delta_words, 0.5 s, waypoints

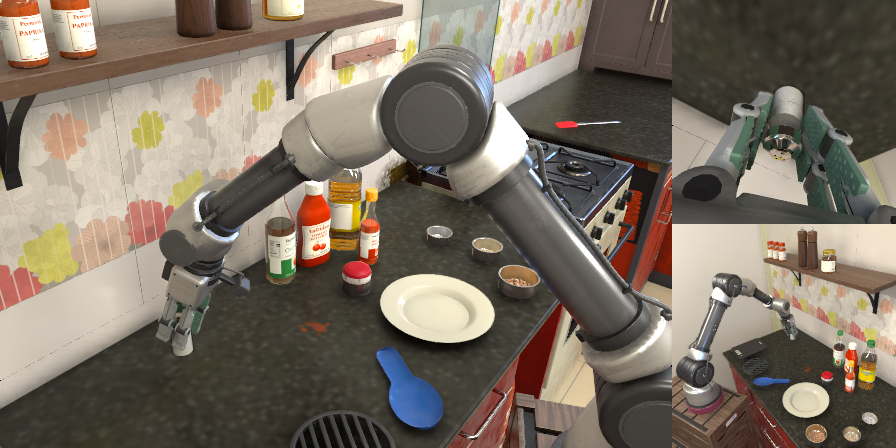R -244 631 788, -33 94 10, -30 0 -96, 34. Camera 747, 1 48 88, 100 -3 0

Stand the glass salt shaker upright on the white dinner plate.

R right 120 away 41 cw 7 close 9
